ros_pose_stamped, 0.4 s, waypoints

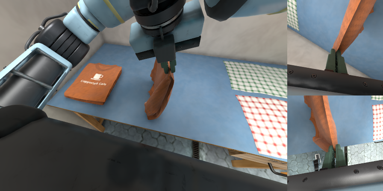R 400 3 1142, 30 -27 -91, 13 -94 32, 6. L 625 29 1146, 42 -26 -87, -13 93 -34, 2. Base. Head 14 54. Camera 182 18 1306, 56 14 -81, 25 -97 0
right_pose: {position: {x: 0.3997, y: 0.0030, z: 1.1425}, orientation: {x: 0.974, y: 0.088, z: 0.140, w: 0.153}}
right_gripper: {position: 0.0055}
left_pose: {position: {x: 0.6248, y: 0.0285, z: 1.1458}, orientation: {x: -0.100, y: 0.961, z: -0.155, w: 0.205}}
left_gripper: {position: 0.0023}
base: {forward: 0.0000, left: 0.0000, turn_left: 0.000}
head: {pan: 0.250, tilt: 0.951}

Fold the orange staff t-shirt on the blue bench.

right_pose: {position: {x: 0.3982, y: 0.0038, z: 1.1855}, orientation: {x: 0.975, y: 0.089, z: 0.134, w: 0.154}}
right_gripper: {position: 0.0069}
left_pose: {position: {x: 0.6237, y: 0.0284, z: 1.1893}, orientation: {x: -0.103, y: 0.962, z: -0.155, w: 0.198}}
left_gripper: {position: 0.0015}
base: {forward: 0.0001, left: 0.0002, turn_left: 0.000}
head: {pan: 0.249, tilt: 0.948}
